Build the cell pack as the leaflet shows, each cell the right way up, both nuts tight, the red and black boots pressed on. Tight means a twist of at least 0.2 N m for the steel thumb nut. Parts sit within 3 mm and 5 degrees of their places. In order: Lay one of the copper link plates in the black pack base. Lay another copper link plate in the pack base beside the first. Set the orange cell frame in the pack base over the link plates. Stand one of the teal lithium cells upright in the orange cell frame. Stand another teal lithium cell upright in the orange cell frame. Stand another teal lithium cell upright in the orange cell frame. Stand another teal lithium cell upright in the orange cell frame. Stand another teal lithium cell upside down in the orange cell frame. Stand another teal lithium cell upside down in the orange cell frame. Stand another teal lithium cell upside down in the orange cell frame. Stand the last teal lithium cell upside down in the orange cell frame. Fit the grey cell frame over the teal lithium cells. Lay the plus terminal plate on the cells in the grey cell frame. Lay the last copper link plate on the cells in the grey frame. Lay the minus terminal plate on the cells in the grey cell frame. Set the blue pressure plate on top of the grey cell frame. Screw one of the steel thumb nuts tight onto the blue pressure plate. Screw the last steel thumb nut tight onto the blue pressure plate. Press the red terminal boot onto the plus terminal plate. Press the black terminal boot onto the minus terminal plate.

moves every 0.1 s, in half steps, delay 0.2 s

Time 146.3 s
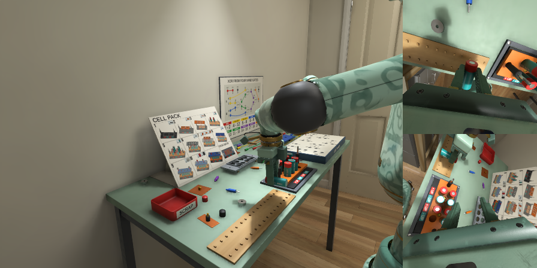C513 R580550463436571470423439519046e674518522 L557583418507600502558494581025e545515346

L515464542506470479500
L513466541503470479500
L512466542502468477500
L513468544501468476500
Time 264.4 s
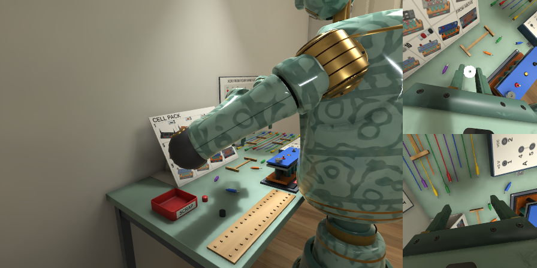C513 R579563534500600500574500433092e649491531 L538561458505582557600501490026e495537367

L598472520500512497500
L582478517500510497500
L563490512500510500500e527500551
L538504507
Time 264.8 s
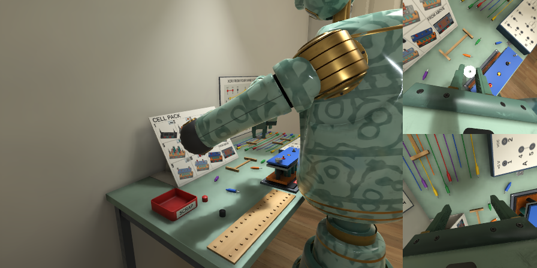C513 R579563534500600500574500433092e649491531 L557556462509582556599500483026e500535386

L520516502
L507512499
L502504499
hold
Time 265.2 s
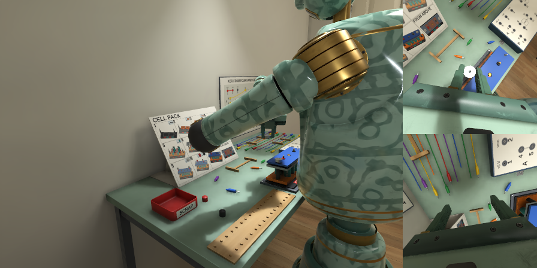C513 R579563534500600500574500433092e649491531 L566557463512582556598500479026e504536393

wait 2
B498496500
B493490500
B488482500
B484475500
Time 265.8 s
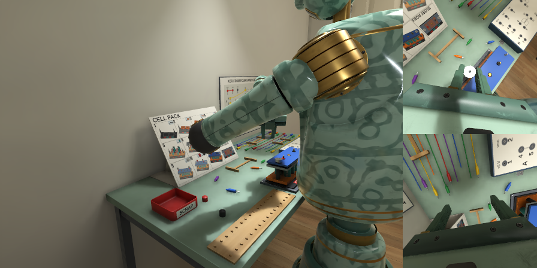C513 R579563534500600500574500433092e650491531 L566558464512582556598500479026e505537393

B481470500
R501500502 B479467500
B478466500
B478465500
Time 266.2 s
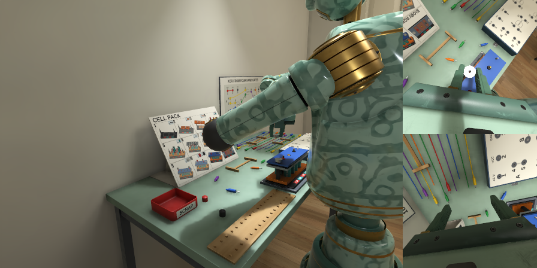C513 R590563538500600500574500433092e660491536 L577558468512582556598500479026e516537397

B479467500
B481470500
B484476500
B488482500
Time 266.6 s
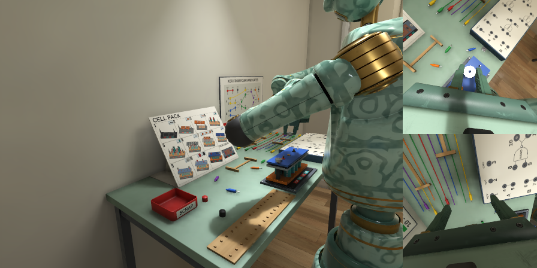C513 R604563544500600500574500433092e676491542 L592557474512582556598500479026e532536404

B492489500
hold
hold
hold
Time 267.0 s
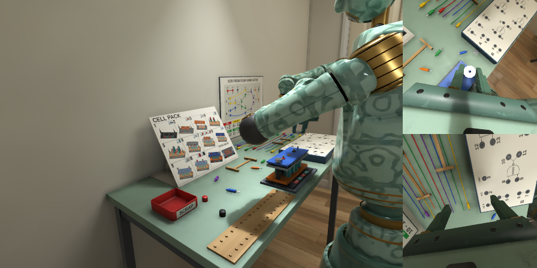C513 R615563548500600500574500433092e686491546 L602557478512582556598501479026e541536407

hold
hold
L501514502
L498530504
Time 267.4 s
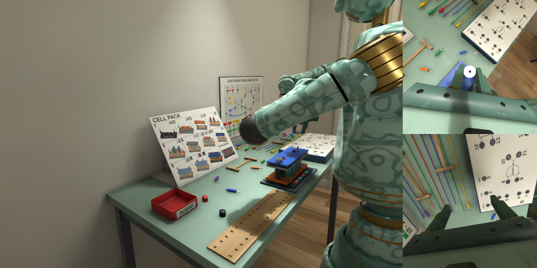C513 R615563548500600500574500433092e686491546 L603558478512582556598500479026e541537407

L498540504
L498540501
L500534500
L502526499
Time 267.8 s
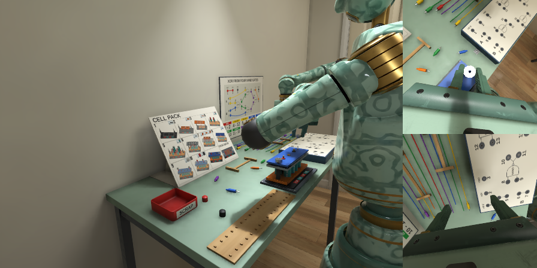C513 R615563548500600500574500433092e686491546 L602563479512582556598500478026e542540405

L502514499
hold
hold
hold
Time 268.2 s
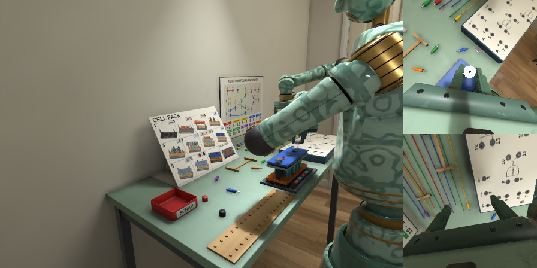C513 R615563548500600500574500433092e686491546 L602569479512582556598501478026e544544403

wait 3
L502500499
L503504500
L506508500
L506508500
L503506500
L500504500
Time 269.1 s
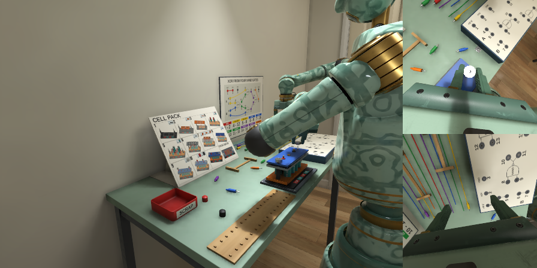C513 R615563548500600500574500433092e686491546 L603570479512582556598500479026e544544403

L500504500
hold
L502502499
L502504499
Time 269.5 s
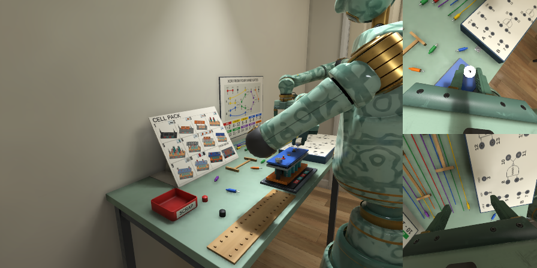C513 R615563548500600500574500433092e686491546 L603571479512582556598500479026e545545402

L500506500
L500506500
L500508500
L502510499
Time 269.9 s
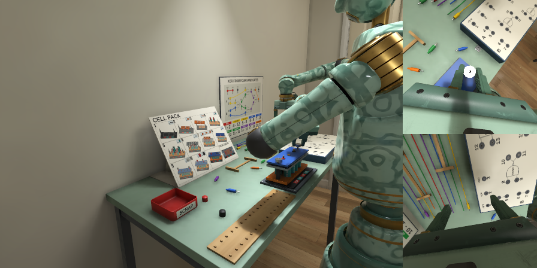C513 R615563548500600500574500433092e686491546 L603572479512582556598500478026e545546402

L500508497
L502506499
L500500500
hold
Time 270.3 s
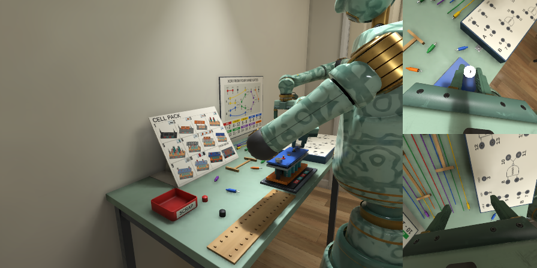C513 R615563548500600500574500433092e686491546 L603574479512582556598500479026e545546401

hold
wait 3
L502500499500500500512
hold
hold
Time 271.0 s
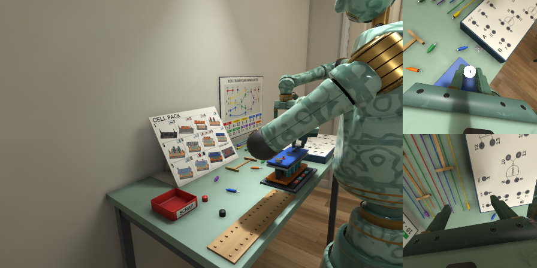C513 R615563548500600500574500433092e686491546 L603574479512582556598500478027e545546401

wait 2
L499500498493500501500
L499500498486500502500
L500500500477500504500
L502500499471500506500
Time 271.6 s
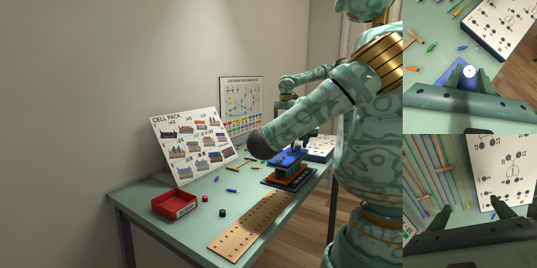C513 R615563548500600500574500433092e686491546 L603574479512583554598500478038e545546402

L502500499467500507500
L500502497465500508500
L500502497464500507500
L500502497464500507500
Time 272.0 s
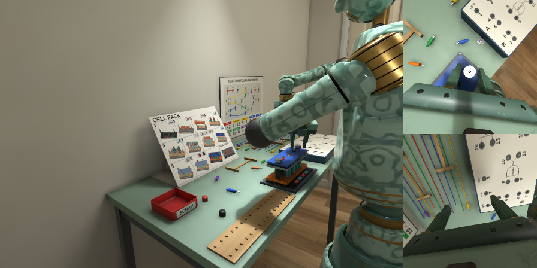C513 R615563548500600500574500433092e686491546 L603574479509591540598500479038e546539412

L500502497467500507500
L499502496471500506500e519468539
L499500496478500505500
L500500497484500503500
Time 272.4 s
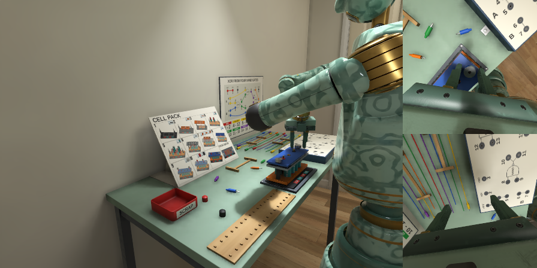C513 R615563548500600500574500433092e686491546 L603575479503599512598500479038e549529423

L502500499491500502500
hold
hold
hold
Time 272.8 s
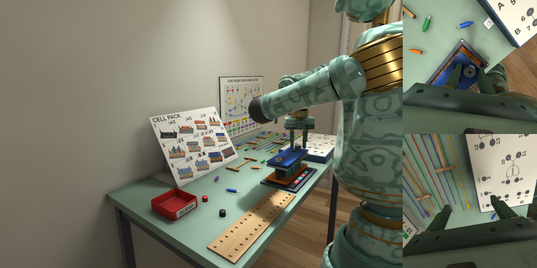C513 R615563548500600500574500433092e686491546 L603575478500600500598500479038e552525428

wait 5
L500502500500500500462
hold
L502500499
hold
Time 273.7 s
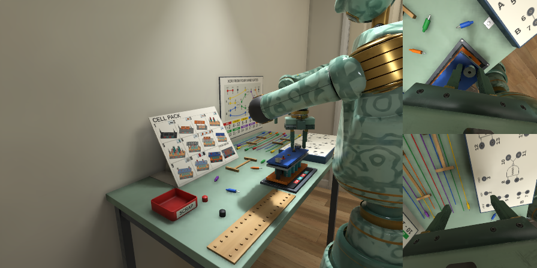C513 R615563548500600500574500433092e686491546 L603575478500600500598500479026e552525428

hold
hold
L502500499500532500500
L502500499500566500500e506522495
L502500499500590500500
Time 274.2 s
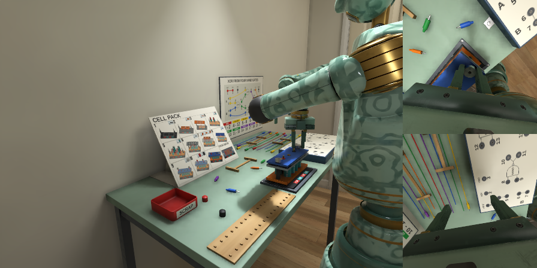C513 R615563548500600500574500433092e686491546 L603575478500600500597500477026e552525428

L500500500502604499500
L500500500502612499500e514532491
L500500500500612500500
L500500500500610500500e518530493
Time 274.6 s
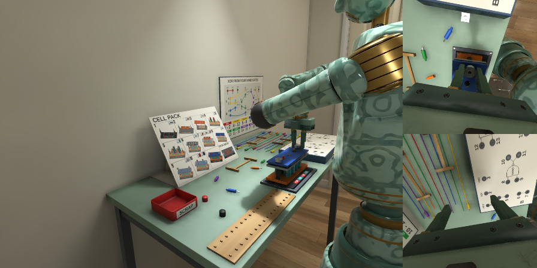C513 R615563548500600500574500433092e686491546 L603575478500600500560500420026e553529427

L500500500502612499500
L500500500502612499500e518530493
L500500500500612500500
L500500500502612499500e506510498
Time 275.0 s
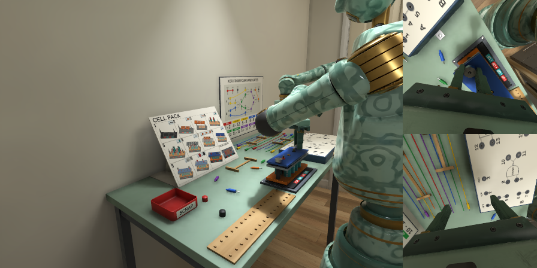C513 R615563548500600500574500433092e686491546 L603575478500600499482499402026e557535425

L500500500502612499500e497498500
L498500501502612499500
L498500501502612499500e500500500
L501500502502612499500e497496500
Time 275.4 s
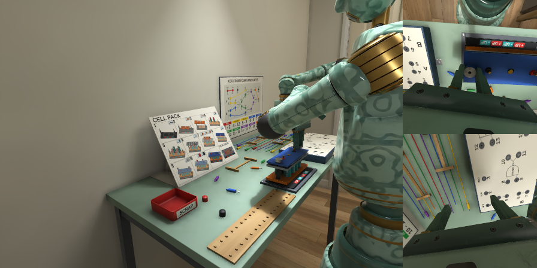C513 R615563548500600500574500433092e686491546 L603575478500600499422499437026e558538425

L501500502502612499500
L501500502502612499500e502504499
L501500502502612499500
L501500502502612499500e499500498
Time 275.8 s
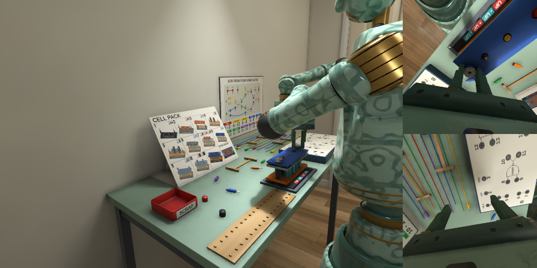C513 R615563548500600500574500433092e686491546 L603575478499600499403499525026e558538425

L501500502502610499500
L501500502500598497500
L501500502500580497500
L503500500502548499500
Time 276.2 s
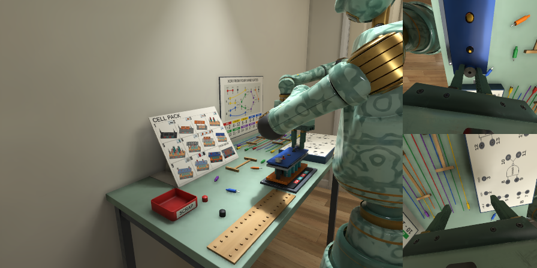C513 R615563548500600500574500433092e686491546 L603575478499600500451500587026e559538425

L503500500500512500511
L503500500500470500500
L503500500500436500500
L500498500500412500500e485482504
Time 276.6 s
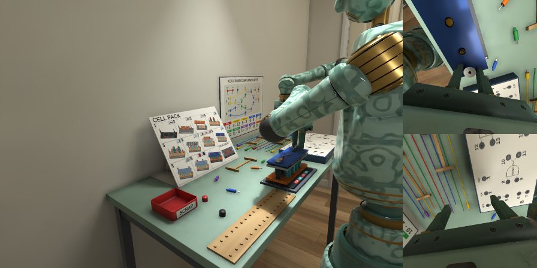C513 R615563548500600500574500433092e686491546 L603576478499600500474500597037e560540424

L499498498500396500500
L500500497500388500500
L502498499500388500500e484474503
L502498499500388500500
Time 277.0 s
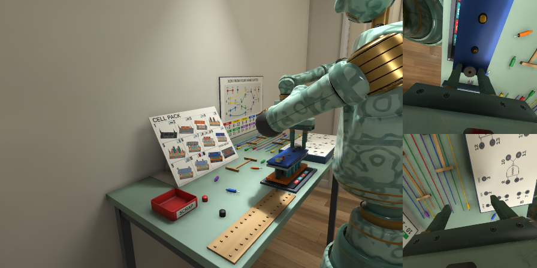C513 R615563548500600500574500433092e686491546 L603576478499600500420499560037e557536425

L502500499500390500500
L499500498500390500500e487474506
L499500498500388500500
L500498500500388500500
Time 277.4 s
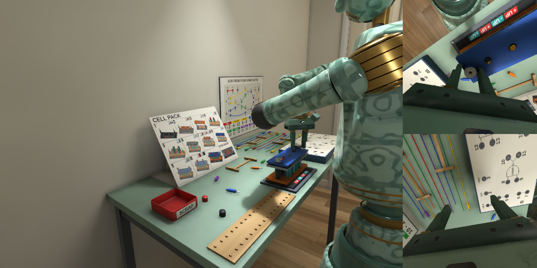C513 R615563548500600500574500433092e686491546 L603576478499600500400499492037e554530427

L502498499500390500500e492474506
L502500499500390500500
L502500499500388500500
L500498500499388498500e495472507
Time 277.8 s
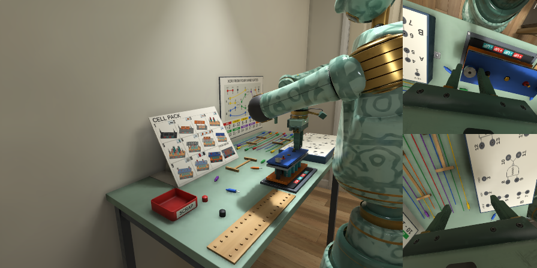C513 R615563548500600500574500433092e686491546 L603576478500600500446500416037e552524428

L500498500499388498500
L499500498498388501500
L502500499498388501500e498472507
L502498499500388500500
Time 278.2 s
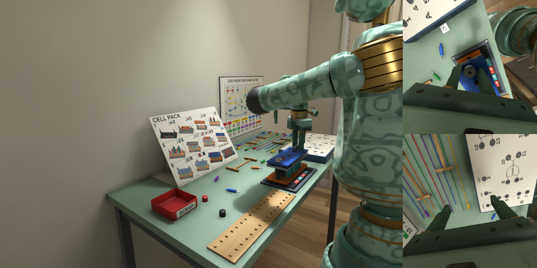C513 R615563548500600500574500433092e686491546 L603576478500600500525500403037e550518429

L502498499500388500500
L499500498500390500500
L499500498500390500500e500474506
L502498499500388500500
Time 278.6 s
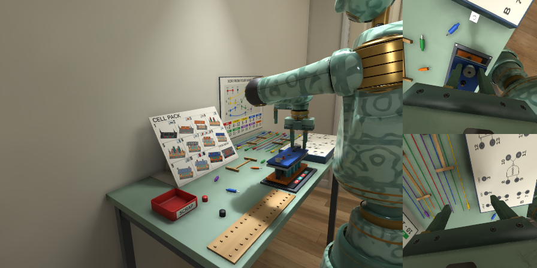C513 R615563548500600500574500433092e686491546 L603575478500600500583500444037e550511431

L502498499500388500500
L500498500500390500500
L500500500499390498500e505474506
L500500500499402498500
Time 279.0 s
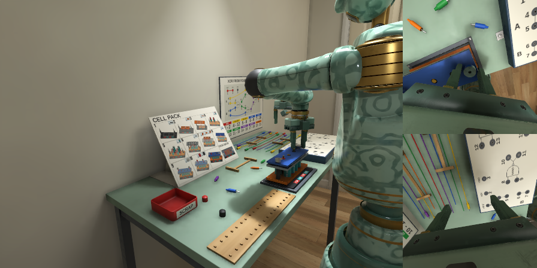C513 R615563548500600500574500433092e686491546 L603575478500600501595500532037e550504432

L502500499500420500500
L500498497500452500500
L502498499500482500500
hold
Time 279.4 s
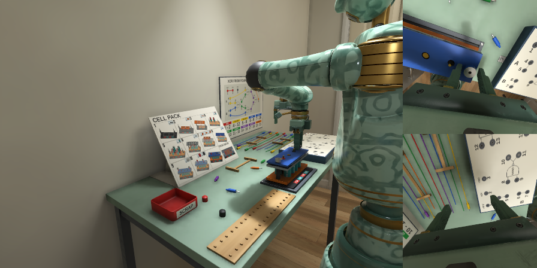C513 R615563548500600500574500433092e686490546 L603576478500600500556500583037e551499433

hold
L500500500500534500463
L502500499500568500500
L502498499500592500500e495532494
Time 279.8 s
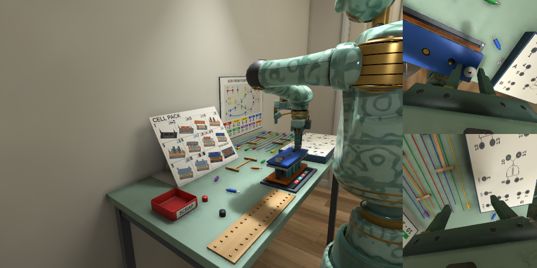C513 R615563548500600500574500433092e686490546 L603575478500600500555500584037e551498433

L502498499500604500500
L502498499502610499500
L502498499502612499500
L502498499500612500500
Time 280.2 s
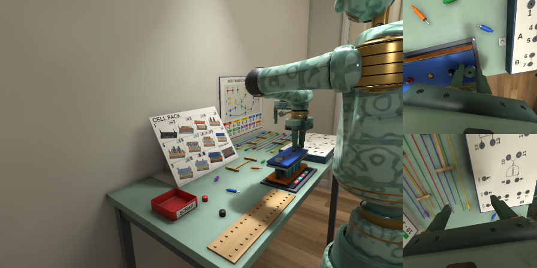C513 R615563548500600500574500433092e686490546 L603576478500600500596500529026e550503432

L502498499499612498500e499536493
L502498499500612497500
L503498500500612497500
L503498500500612497500
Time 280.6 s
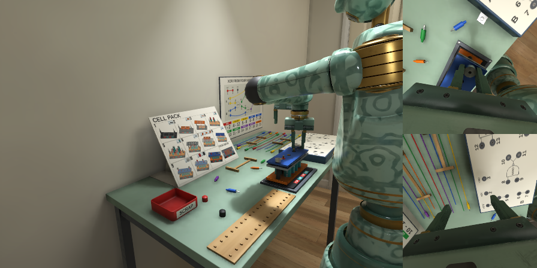C513 R615563548500600500574500433092e686490546 L603576478499600500587500450026e550510431

L503498500502612499500
L502498499502610499500e505534493
L502498499499612498500
L502498499499612498500
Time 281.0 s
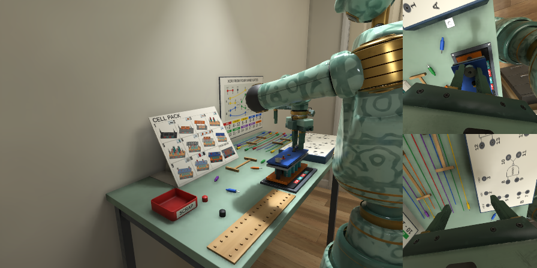C513 R615563548500600500574500433092e686491546 L603576478500600500523500403026e550516430

L502498499502612499500
L502498499502612499500e509534492
L502498499500612500500
L502498499500612500500
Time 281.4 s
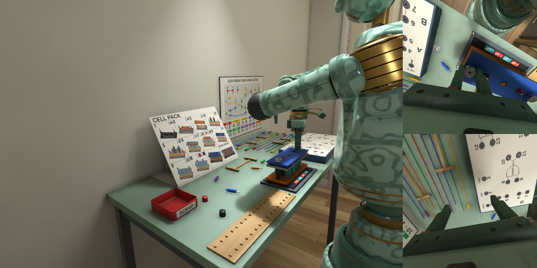C513 R615563548500600500574500433092e686491546 L603576478499600500444499417026e551522428

L502498499502612499500e512530492
L502498499502612499500
L502498499500612500500
L502498499500612500500e515530493
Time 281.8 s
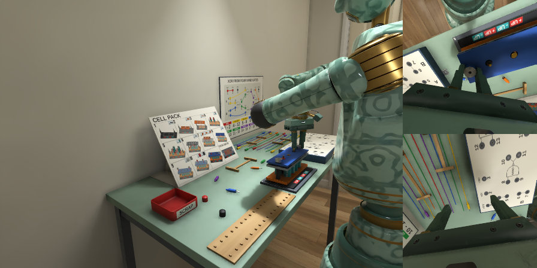C513 R615563549500600500574500433092e686491546 L603576478499600500401499484026e553529427

L502498499500612497500
L500498500500612497500
L500498500502608499500e516528494
L500498500500598500500
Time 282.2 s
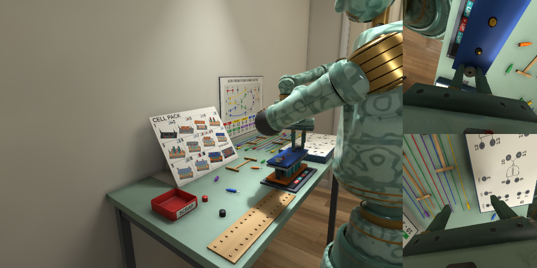C513 R615563548500600500574500433092e686490546 L603576478499600500422499562026e557535425

L500498500500580500500
L500496500500548500500e512514495
L500496500500512500511
L502496499500470500500
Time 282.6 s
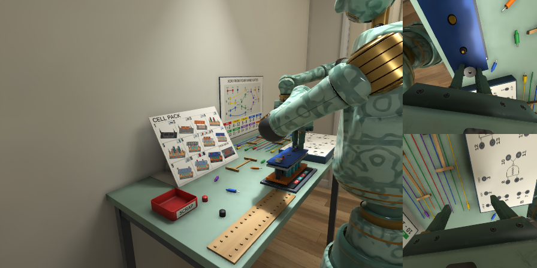C513 R615563548500600500574500433092e686491546 L603576478499600500471500596026e559540424

L502498499500436500500
L502502499500412500500
L499500498499396498500e484476506
L499500498499390498500
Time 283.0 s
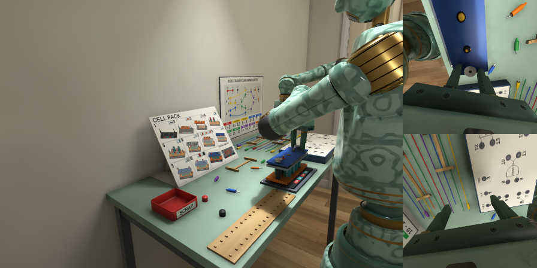C513 R615563548500600500574500433092e686490546 L603576478499600500449499586037e559539425

L500500497500388500500
L502498499500388500500e485474507
L502498499500390500500
L500498500498390501500
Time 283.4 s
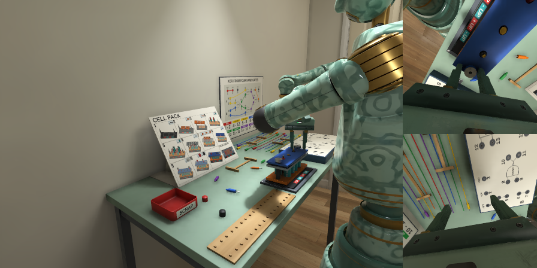C513 R615563548500600500574500433092e686491546 L603576478499600500403500523037e555533426

L500500500498390501500e491472508
L502500499500388500500
L500500497500388500500
L499498498500388500500e491474505
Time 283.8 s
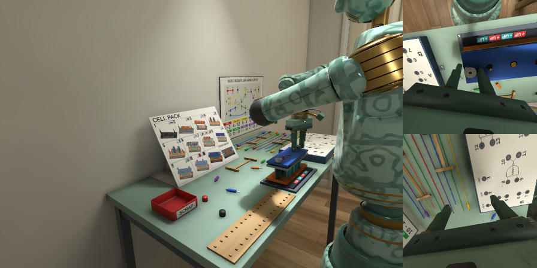C513 R615563548500600500574500433092e686491546 L603576478499600500417499445037e553527428

L500498500500388500500
L502498499500388500500
L502498499500388500500e497472505
L502500499497390500500
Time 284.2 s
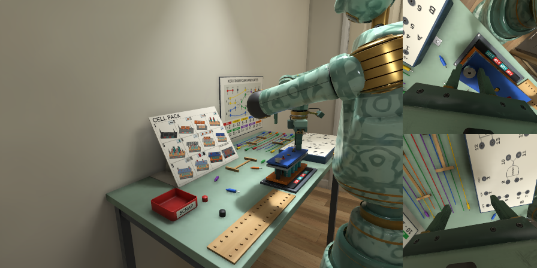C513 R615563548500600500574500433092e686491546 L603576478500600500485500401037e551521429

L500500500499388498500
L500500500500388500500
L499498498498388501500e497474505
L502498499498388501500
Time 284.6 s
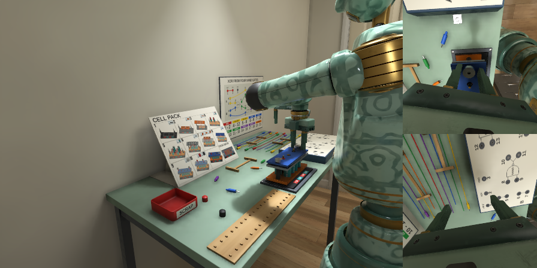C513 R615563548500600500574500433092e686490546 L603576478500600500562500421037e550515430

L502500499500390500500
L500498500500388500500
L500498497500388500500e501472504
L502498499500388500500
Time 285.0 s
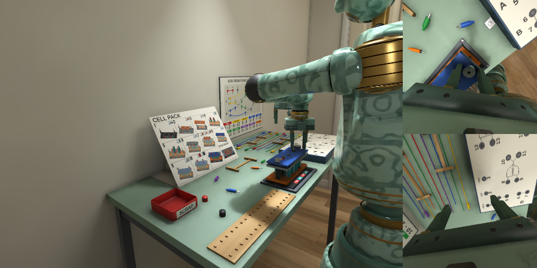C513 R615563548500600500574500433092e686491546 L603576478500600500598500481037e550508431

L502500499500392500500
L500500500500402500500
L500498500500420500500
L499498498500454500500
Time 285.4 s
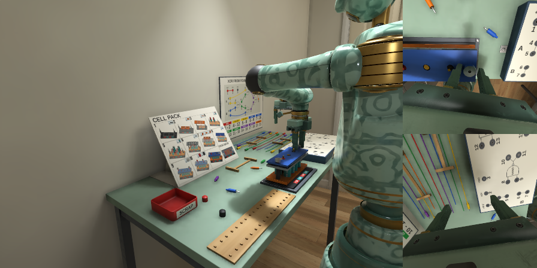C513 R615563548500600500574500433092e686490546 L603576478500600500575500566037e551502433

L502498499500484500500
hold
L500500500
L499500498500506500463
